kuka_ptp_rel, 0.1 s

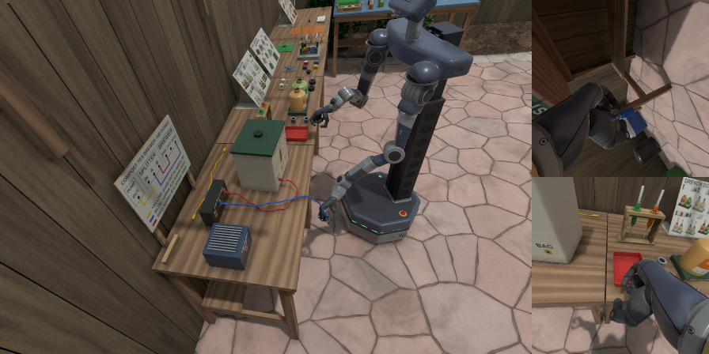R joints 30 14 -72 118 -21 -94 87, 441 -65 909, 29 33 -90, 76 -65 0, 15, tips 17 26 107, 17 68 108, 6 44 74, -10 40 66, -22 39 60. L joints 22 18 -45 31 -73 -39 44, 494 352 574, 9 84 -54, -95 23 20, 10, tips 17 -30 107, 18 -65 107, 6 -43 74, -10 -40 66, -22 -39 60. Torso joints 588. Base. Camera 777 1213 1868, 1 -71 -71, -98 13 -14

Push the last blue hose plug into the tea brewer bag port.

R: GRIP(15.1)
L: GRIP(6.1)
L: SET_index({index_x 1.0, index_y 3.0, index_z 0.1})
